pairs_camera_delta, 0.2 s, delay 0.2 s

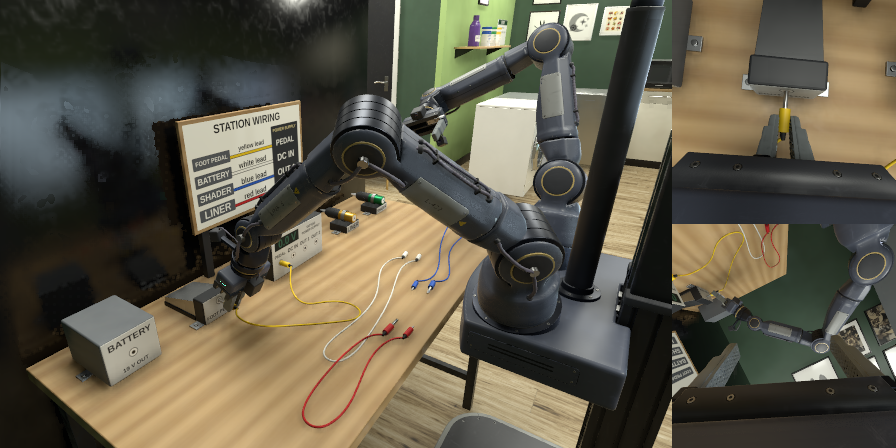R 196 -208 1069, -40 63 -67, 78 -14 -60, 110. L -229 174 933, -37 72 59, 56 -33 76, 12. Base. Camera 1398, -1 -92 -39

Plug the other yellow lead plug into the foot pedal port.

R: position x=+0 y=+0 z=+0 rotation rx=+0.0 ry=+0.0 rz=+0.1 | L: position x=-5 y=-3 z=+2 grip=-12 | base forward=+0 left=+0 turn_left=+0.0
